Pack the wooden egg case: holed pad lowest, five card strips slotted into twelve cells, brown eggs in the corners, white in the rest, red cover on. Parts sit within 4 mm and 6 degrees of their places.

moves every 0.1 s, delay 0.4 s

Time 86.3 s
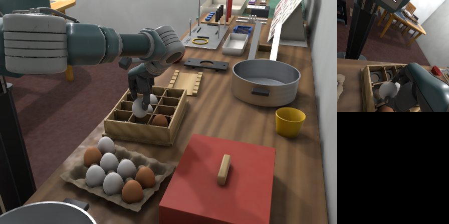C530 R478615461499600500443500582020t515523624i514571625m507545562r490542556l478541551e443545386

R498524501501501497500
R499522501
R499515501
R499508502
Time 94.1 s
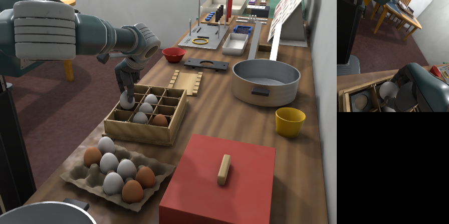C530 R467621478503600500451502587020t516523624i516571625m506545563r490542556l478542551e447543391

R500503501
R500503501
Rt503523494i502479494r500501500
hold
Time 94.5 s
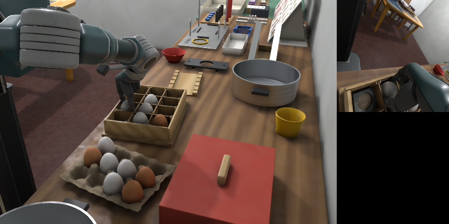C530 R467627478504600499451502587020t516523624i516571625m506545563r490542556l478542551e447546391

hold
Rt501512498i501489498
R499502502500501500500t499500500i501500500r500499500
Rt499499500i500501500
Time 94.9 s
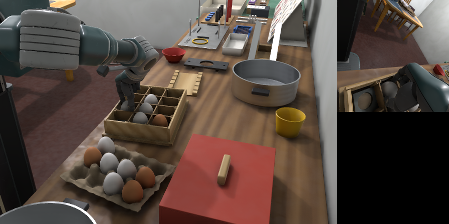C530 R467627478504600500451502587020t516523624i516571625m506545563r490543556l478542551e447546391

R499502501499499500500t500499500i500502500
R499501501t500499500i500503500
R499499501
R499490501500500500500
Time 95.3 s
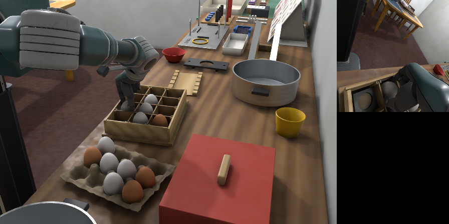C530 R467627478504600500452502588022t516521624i516571625m506545563r490542556l478542551e447546391

R498480499
R496475487500499500500t500499500m500500501
R493476472500498501500m500499505r500498503l500500503
R491484459500496501500i499500500m500500506r500499506l500499504
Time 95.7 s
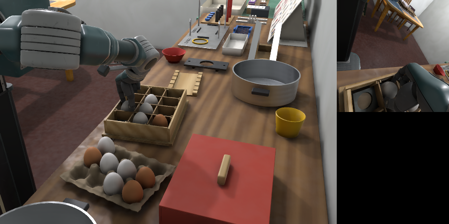C530 R467626478504600500451502587023t515520624i516572625m506545563r490542556l478542551e447545391

R490494452499496501500i499501500m500500506r500499505l501498506
R490499450499496502500m500500506
R490500450499496502500m500499505r500500502l500500502
R489502449499496501500r500500502l500500502
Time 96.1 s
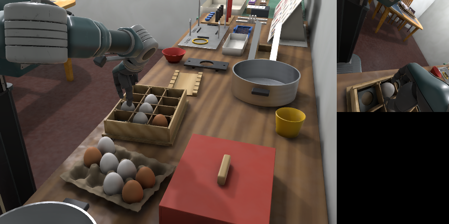C530 R465616467503600500448502586024t515519624i516574625m506544567r490540559l478541554e438541382

R490504451499496501500m500500502
R491508460499497502500r500500502l500499502
R494512472499497501500r500500502
R497509486
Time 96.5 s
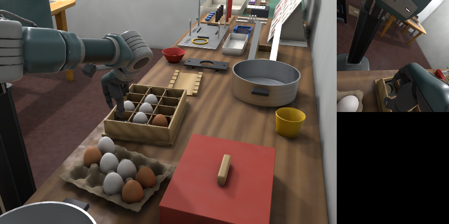C530 R461616447501600500444501583025t515519624i515575625m506543573r490540563l479540557e424544369

R499503496
hold
hold
R500511502499498501500e505501502
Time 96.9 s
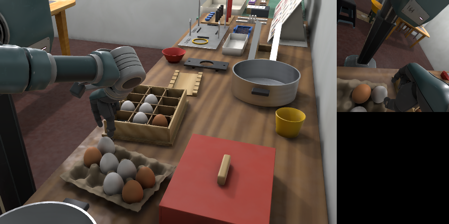C530 R457619431500600500440500580025t515519624i515575625m506543574r490540565l478539560e416547364

R501521503498497501500e510505504
R501520503499498500500e508507503
R500513502
R499507501
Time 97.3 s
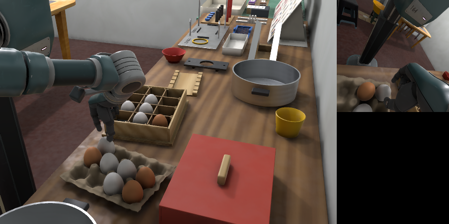C530 R457620431500600499440501580025t515519624i515575625m506543574r490540565l478539560e417547365

hold
hold
Rt500503500i500499500
R499499501499501500500t500505500i500497500
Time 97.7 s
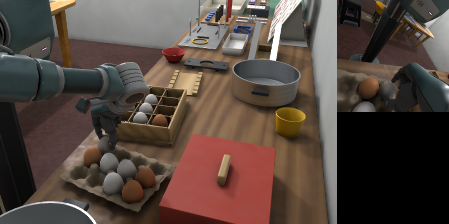C530 R458628431500600498438501578025t515519624i515575625m506543574r490540566l478539560e419550366

hold
R499500501500499500500t499500500i500501500
Rt501508498i501493499m500500499l501500499
Rt501516496i502484497m500500497r500500497l501500497
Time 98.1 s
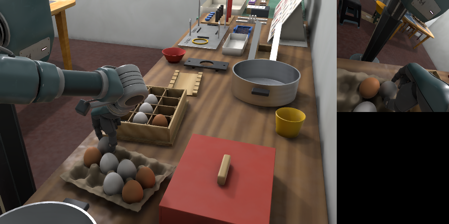C530 R458628431500600498438501578024t515520624i515574625m506543574r490540566l478539560e419549366

R499499501t502522494i503478495
R499496501m500500497
R499487501t501522494i502478494m500500497r500500497l501500498
R500476502t502522494m500500497l501501498
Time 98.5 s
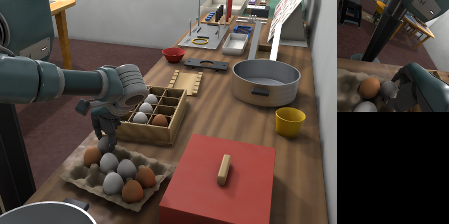C530 R458628431500600498437501578021t515523624i515574625m506544574r490540565l479539559e419550366

R502464506m500500497r500500497l500500498
R504458514500501500500m500500497r500500497l500500498
R510467529
R517481543500501500500i503479495m500500497r499501497l500501498e531489522
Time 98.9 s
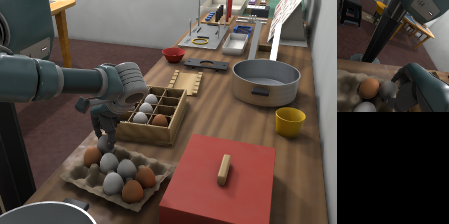C530 R458624431500600498437501578019t515523624i515572625m506544569r490540562l479539556e418547366

R521492550501502500500e537492528
R520498551501502501500
R519500550m500501498r500501499l500501499
R519500551501502499500
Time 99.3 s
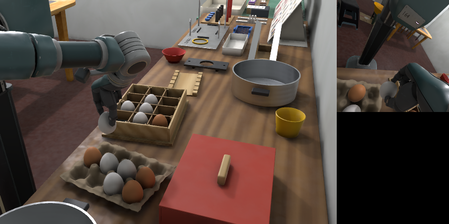C530 R461609439500600498438501579019t515523624i515572625m506544566r491540559l479539553e425541371

R520500551501502499500
R520500551501502500500r500502499l500501499
R520500551
R520500551
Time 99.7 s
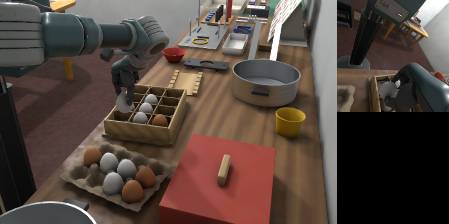C530 R471608461499600499440500580020t515523624i515572625m506544563r490541557l478541552e441540386

R520502551501502499500
R518506548
R514513537501502500500
R510518525
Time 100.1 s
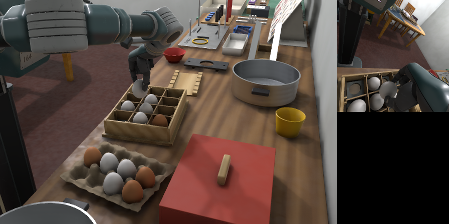C530 R480609483499600499442500581020t515523624i515572625m506545563r490543556l478542551e454541404

R505513512
hold
R499500500
R499500500500500499500
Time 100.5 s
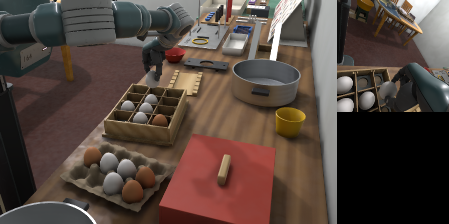C530 R487613502498600500444499583020t515523624i515572625m506545563r490543556l478542551e460546419

R499502500
R499511500498500501500
R500521500497501503500e505522507
R500524501e504529503
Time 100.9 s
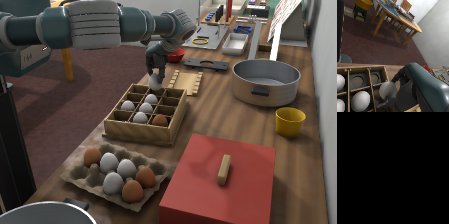C530 R488615504499600501444499583020t515523624i515572625m506545563r490543556l478542551e461547420

R500522500499500501500e501527499
R499513500e501520500
R498506501e500512499
R499504501
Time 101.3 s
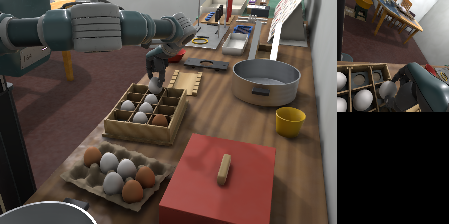C530 R488621504496600498445500583020t515523624i515572625m506545563r490543556l478542551e462554421

R499504500
R499503500
hold
hold
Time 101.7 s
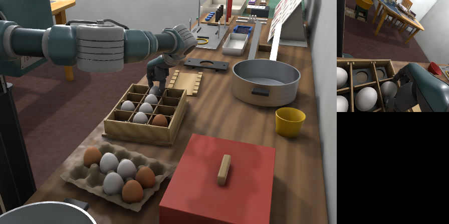C530 R488627503496600498445500583020t515523624i515571625m506545563r490543556l478542551e462560421

Rt501512498i501490498
R500503500499501500500t500499500i500499500
Ri500501500
R499503501500500500500t500499500i500502500
R499502501t500499500i500503500
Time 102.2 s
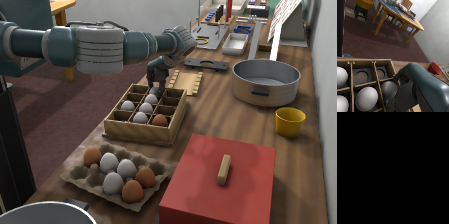C530 R488627503496600498445499583020t515523624i515571625m506545563r490543556l478542551e462560421

R499499501t500499500
R499490501
R498479499t500498500i500503500
R496474485500499499500i500501500m500500501r500499501l500500501e496504481
